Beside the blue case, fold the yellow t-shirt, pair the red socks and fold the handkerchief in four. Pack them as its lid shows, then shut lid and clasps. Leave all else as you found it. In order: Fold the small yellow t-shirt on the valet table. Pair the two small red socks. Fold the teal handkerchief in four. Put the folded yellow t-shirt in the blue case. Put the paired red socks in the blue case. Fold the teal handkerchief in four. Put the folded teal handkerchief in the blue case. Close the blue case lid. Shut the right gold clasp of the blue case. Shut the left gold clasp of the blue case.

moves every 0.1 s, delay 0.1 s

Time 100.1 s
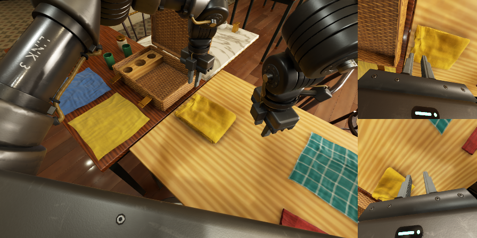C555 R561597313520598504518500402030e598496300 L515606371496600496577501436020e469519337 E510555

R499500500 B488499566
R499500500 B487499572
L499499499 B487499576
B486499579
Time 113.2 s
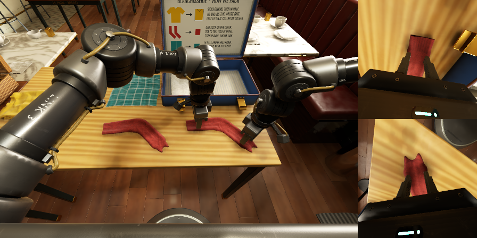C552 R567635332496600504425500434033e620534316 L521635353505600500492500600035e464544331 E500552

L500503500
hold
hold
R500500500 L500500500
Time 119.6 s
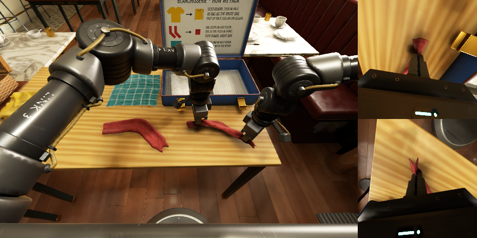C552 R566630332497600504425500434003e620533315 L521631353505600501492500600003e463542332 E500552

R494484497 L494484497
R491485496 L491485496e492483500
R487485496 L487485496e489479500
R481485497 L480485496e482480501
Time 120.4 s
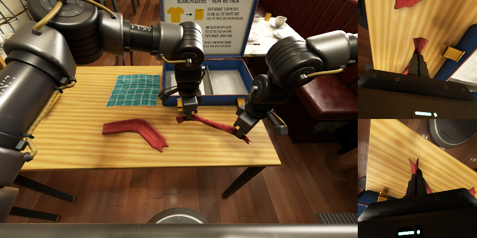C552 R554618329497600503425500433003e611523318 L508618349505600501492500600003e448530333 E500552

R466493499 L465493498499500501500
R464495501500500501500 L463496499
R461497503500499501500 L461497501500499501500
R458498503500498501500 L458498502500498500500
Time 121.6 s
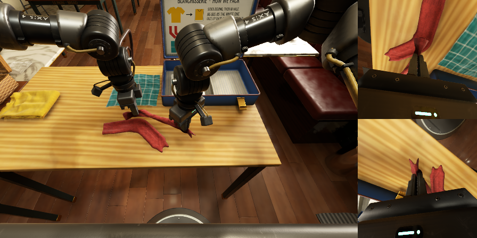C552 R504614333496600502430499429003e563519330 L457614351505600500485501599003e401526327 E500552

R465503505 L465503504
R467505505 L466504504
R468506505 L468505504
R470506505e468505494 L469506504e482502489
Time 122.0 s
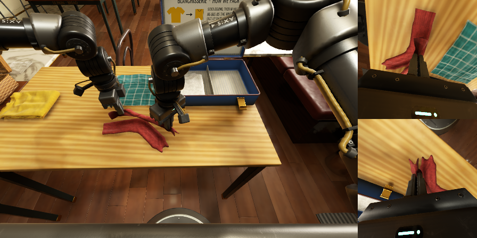C552 R490615335496600502430499429003e549522329 L443615353505600501485500599003e390528322 E500552

R473506505 L472506504
R483503503 L482504502
R493501500
R500500500 L501500500500500501500
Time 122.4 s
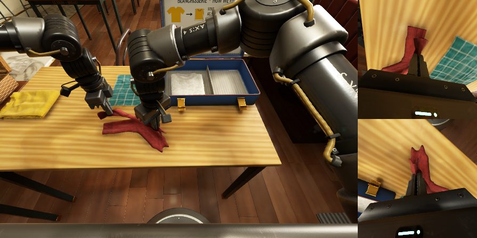C552 R479617337496600502430499429003e539524327 L432617355505600500485500599003e384529318 E500552

hold
hold
hold
R500500501 L500500501
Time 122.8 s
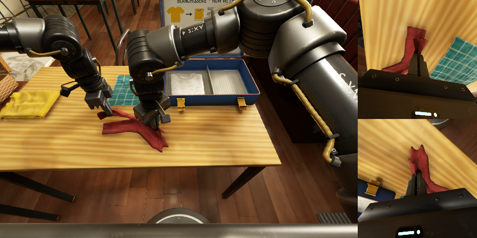C552 R478617337496600502430499429003e538524327 L432617355504600501485500599003e383529318 E500552

R503501505501500499500 L502501506
R505502510 L505502511
R505504511 L505504512500500499500
R504506510501500500500 L504505510
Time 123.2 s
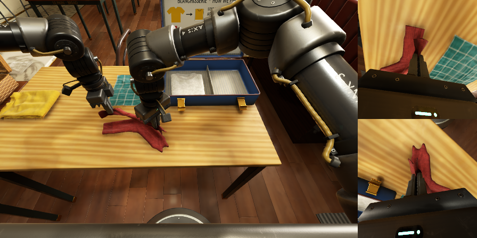C552 R479617339497600503430500428003e538524327 L432618357505600500485500599003e385529319 E500552

R503506506 L503506506
R501506502 L502506502
R500509498 L500508498
R499511496 L499511496
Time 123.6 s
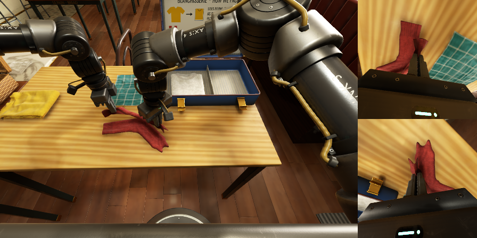C552 R481620342497600504430501429003e539526328 L434620360506600500485500599003e387531321 E500552

R498512494 L497513494
R497513493 L497513493
R498513492 L497512492
R498512492 L498512492
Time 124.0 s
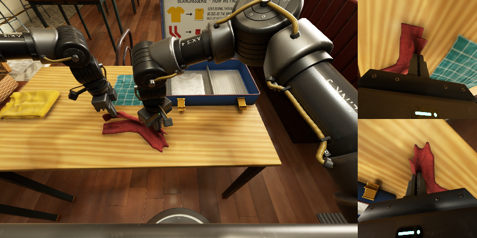C552 R480625340497600504430501429003e538530328 L433625358506600501485500599003e385534320 E500552

R498512492 L498512492
R497512492 L498511492
R497510493 L497510492
R497509493e495503499 L497510493
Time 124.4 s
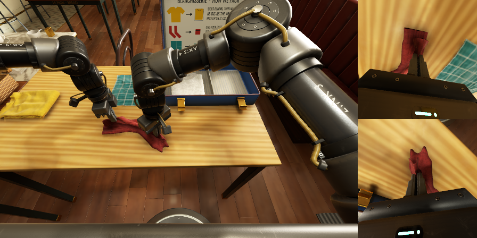C552 R479630337497600504430501429003e536533329 L432630354506600501485500599003e383537320 E500552

R498508494 L498509494
R499508495 L499508495
R500507496 L499506497
R500506497 L499506497
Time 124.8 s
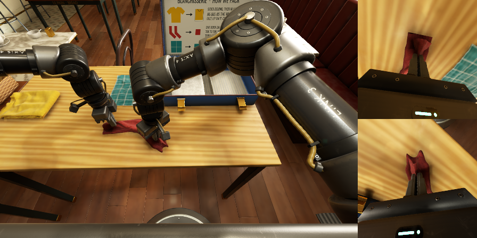C552 R478634334497600504430501429003e534535329 L431634352506600501485500599003e382540319 E500552

R499505498 L500505497
R499504498 L500504498e500499500
R500502499
L500500500
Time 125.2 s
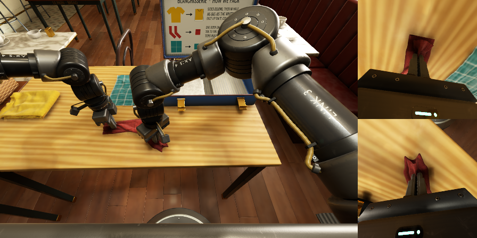C552 R478636333497600504430501429003e534537329 L431636351506600501485500599003e382541319 E500552

hold
hold
R500501499 L500501500
R500502499500500500509 L500502500500501500509
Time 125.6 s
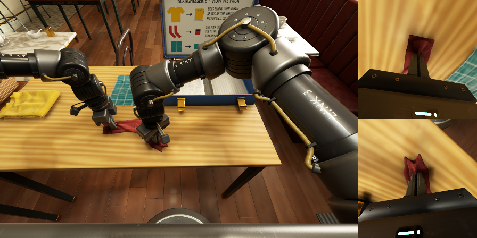C552 R478636333497600504430501429003e534537329 L431636351506600501485500599003e382540319 E500552

R500502500
R500502500500501500510 L501502499501500500510
R500501500500501500503 L501502499501500501503
R500501500500500500496 L500501500500500501495
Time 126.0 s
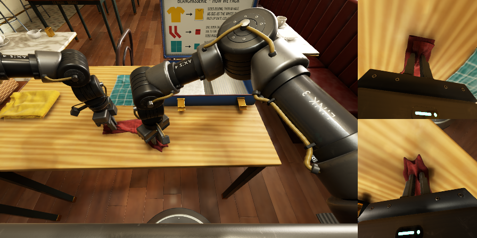C552 R478637333497600504430501429013e534538329 L431637351505600501485500599014e382541319 E500552

hold
L500500500
hold
R500500500500500500512 L500500500500500500512
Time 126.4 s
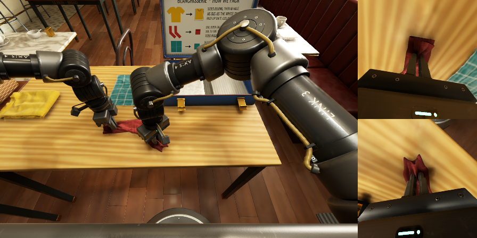C552 R478637333497600504430501429009e534538329 L431637351505600501486500599008e382541320 E500552

hold
hold
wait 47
R500500499500500500513 L500500500500500500513
hold
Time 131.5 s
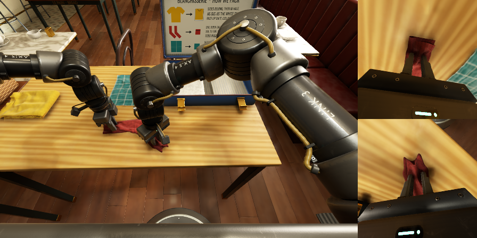C552 R478637333497600504430501429021e534538329 L431637351505600501486500599020e382541320 E500552

hold
hold
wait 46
R500500500500500500506 L501500499500500500507
hold
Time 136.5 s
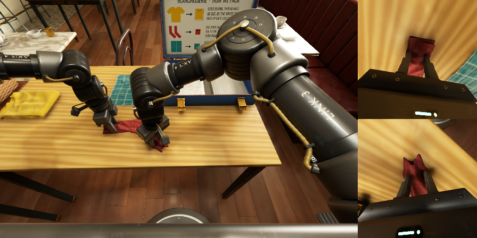C552 R477637333497600504430501429034e534538329 L431637351505600501486500599033e382541320 E500552

L500500500
hold
R500499500
R500498500 L500499500
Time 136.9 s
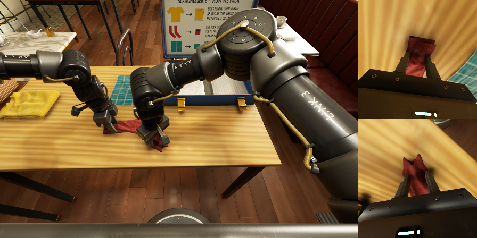C552 R477637333497600504430501429040e533538329 L431637351505600501486500599040e382541320 E500552

R501496500 L500498500
R501494500500500500503 L500495500
R502491500500500500503 L501494499
R502489500500500500503 L501493499
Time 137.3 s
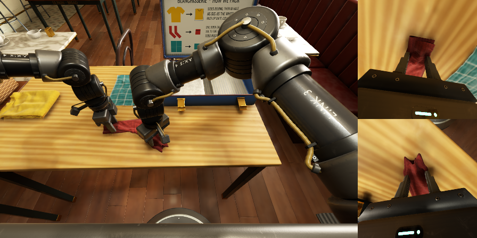C552 R478635333497600504430501429040e534537329 L431636351505600501486500599040e382540319 E500552

R502488500 L500492500
R502492500
hold
hold
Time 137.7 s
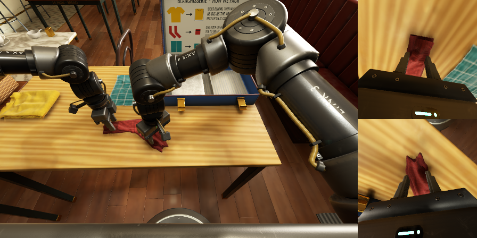C552 R478632333497600504430501429043e535534329 L431634351505600501486500599040e382539319 E500552

L500500500
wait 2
R503493500 L501495499
R507486500499499500500 L502490499500499499500
R516479501499497500500 L504486499500498500500
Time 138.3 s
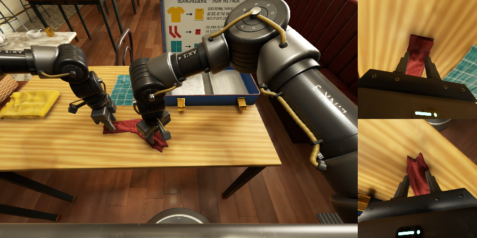C552 R480629333497600503430500429043e537532329 L431632351505600501485500599040e382538319 E500552

R525475502498495499500e522477501 L506484498500497500500
R533472503498493498500 L509482497500496501500
R539471504498492498500 L511482496500494501497
R541473504498492498500 L513484496500494501500
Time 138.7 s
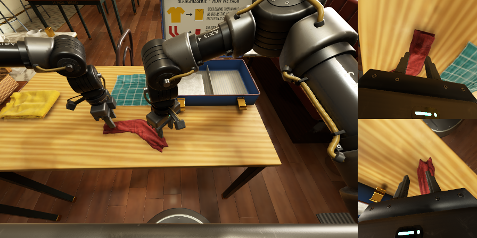C552 R490620334498600501436500423043e545525329 L434626350505600501480500598040e382535319 E500552

R542475505499491498500 L515486496500493501500
R541479505499491499500e538478495 L520489494499492501500
R541482506499491500500 L524491492499491501500e519490509
R543483507500490500500 L531493490499490501500e528483511
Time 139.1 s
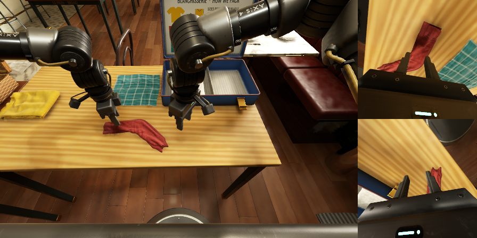C552 R507610336499600500446499416043e561516328 L441621348503600501470500595037e387531321 E500552

R545484508500489499500 L536494489499488502497e534483513
R544486507500489499500 L540494487499487502500e535489514
R542488508500489500500 L540495486499487501500e534495513
R537491508500490500500 L536498486500488500500e531498511
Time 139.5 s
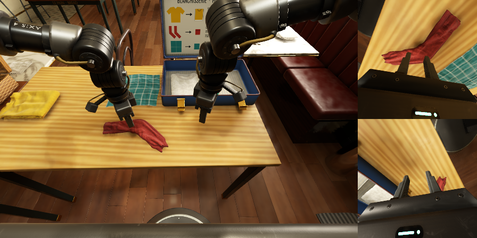C552 R525604339500600500460500408043e578509325 L455618343500600500454500589034e399526326 E500552

R533493508500491500500 L532501487500489500500
R529494507500492499500 L529503488500491500500
R528495507500493499500 L527506488499491500500
R525496507500493500500 L526508487500492500500
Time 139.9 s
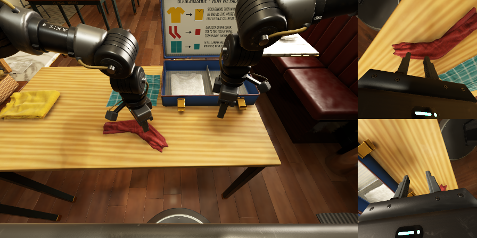C552 R539601342500600500472500404043e591507321 L469619337500600500441500581034e412526330 E500552

R523497507500493500500 L525511487500492500500
R521497507500494500500 L523513486500493499500
R518498507500495500500 L521514487500494499500
R511499504500497500500 L512510491500496499500
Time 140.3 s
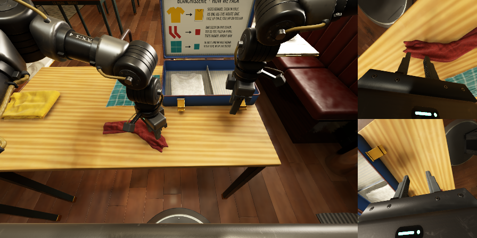C552 R548600345499600500481499402043e598507318 L479624332500600500432500574034e422530333 E500552

L505504497
R500499500 L500500500
hold
hold
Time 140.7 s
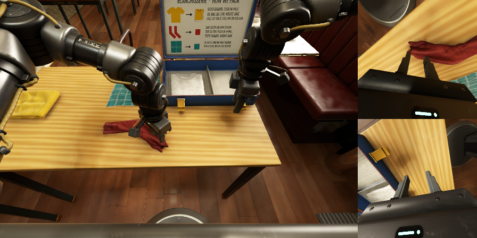C552 R550599346499600500483499401043e601507317 L481625330501600500430500572034e425532334 E500552

hold
L499507500
L497514501500500501500
L496518501
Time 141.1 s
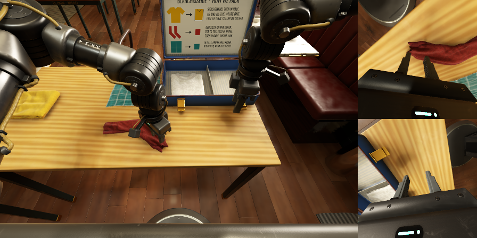C552 R550599346499600500483500401043e600507317 L481627330500600500430500572034e425533334 E500552

L497518502500499500503e500511502
L497518501500499500500e499512502
L497516501e501511501
L498511500
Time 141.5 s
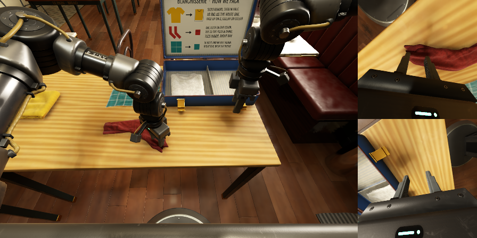C552 R550600346500600500483499401043e600507317 L479635331500600500430500571037e425538335 E500552

hold
L500499500500500500497
L500499500500500500509
hold
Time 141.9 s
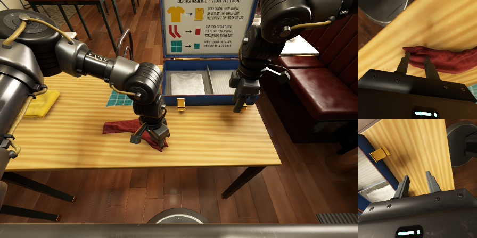C552 R550599346500600500483499401043e600507317 L479636331500600500430500571034e425539335 E500552

hold
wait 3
L500501500
L500502500
L500503500
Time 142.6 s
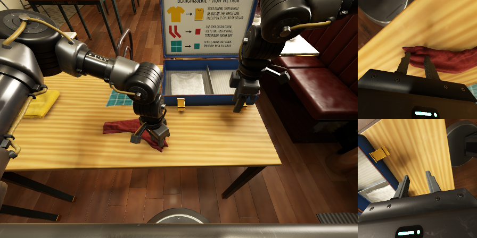C552 R550599346500600500483499401043e600507317 L479636331500600500430500571036e425540335 E500552

L500503500
L500503500
L500503500
L500503500
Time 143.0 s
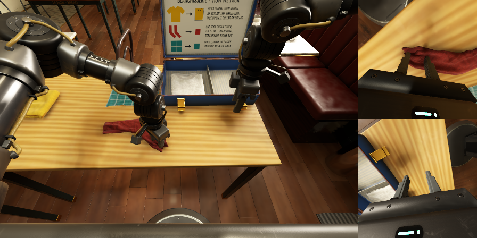C552 R550599346500600500483499401043e600507317 L479637331500600500430500571036e425540335 E500552

L500504499
hold
L500503500
hold
hold
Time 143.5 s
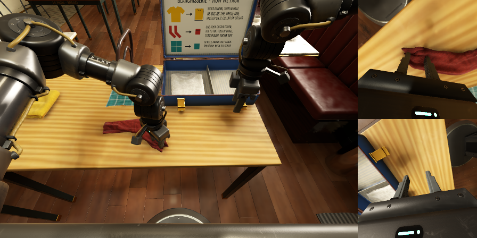C552 R550599346500600500483500401043e600507317 L479638331500600500430500571036e425541335 E500552

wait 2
L499503500500500500496
hold
L499503501500500500492
L498503501
L498503501500500500496
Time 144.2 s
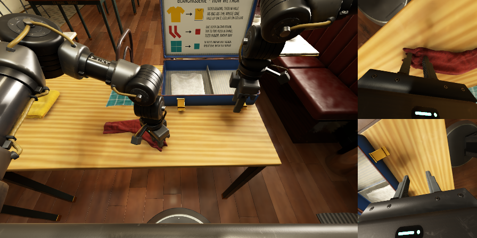C552 R550599346500600500483500401043e600507317 L479638332500600500430500571028e425541335 E500552

L498503502
L498503502500500500495
L497503502
L497503501500499500496
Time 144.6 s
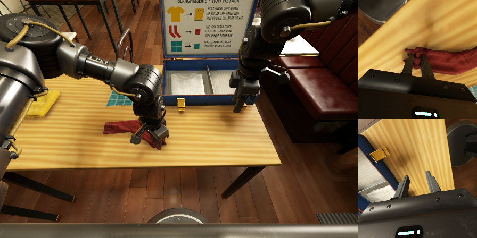C552 R550599346500600500483500401043e600507317 L478638332500600500430500571020e425541335 E500552

hold
L498503501499500500495
L497503501
L497504502500500501497
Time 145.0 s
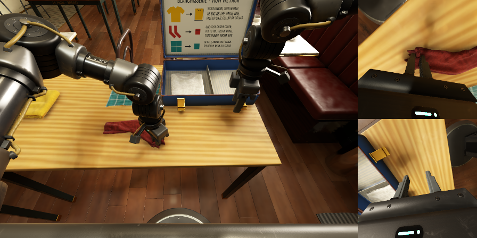C552 R550599346500600500483500401043e600507317 L478638333500600500430500571012e424541335 E500552

hold
L497503502500500500495
L497503502500500500495
hold
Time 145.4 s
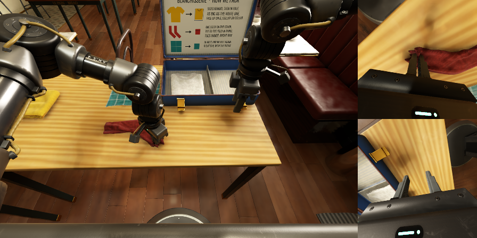C552 R550599346499600500483500401043e600507317 L477638333500600500430500571006e423541335 E500552

hold
hold
hold
L498504501
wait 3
L498499501
L497495502500499501500
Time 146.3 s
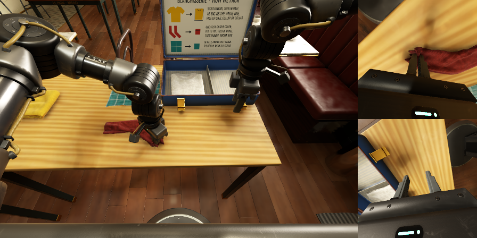C552 R550599346499600500483500401043e600507317 L477638333500600500430500571006e423541335 E500552

L497492503
L497490503
L497489503499499499500
L495489503499499498500
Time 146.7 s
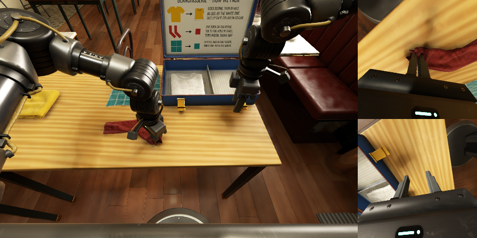C552 R550599346500600500483499401043e600507316 L476634334499600500429499571006e422539335 E500552

L494489505498498496500
L493490506498497495500
L493490507497496494500
L492490507497495494500
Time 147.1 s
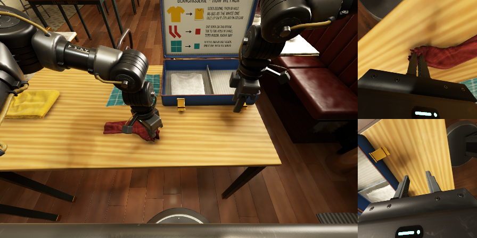C552 R550599346500600500483499401043e601507316 L473630336505600498427505568006e416537333 E500552

L492490507496495493500
L493492507496495492500
L493493508495495491500
L492495507495494491500
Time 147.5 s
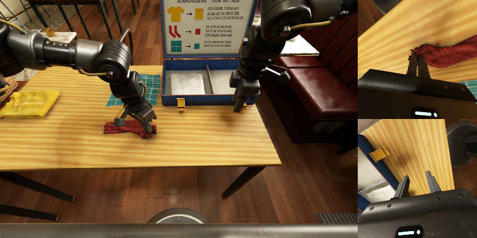C552 R550599346499600500483499401043e601507316 L470626339516598493423517562006e405537330 E500552

L491497507494494490500
L490499506494495490500
L490500506494495490500e475508489
L489501505494494490500
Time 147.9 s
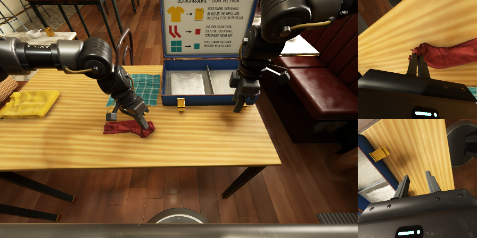C552 R550599346500600500483499401043e601507316 L467625342530594486422532554005e394540326 E500552

L489502504493494491500
R500500500 L490503503493495491500
L492504503494496491500
L492505503494496491500
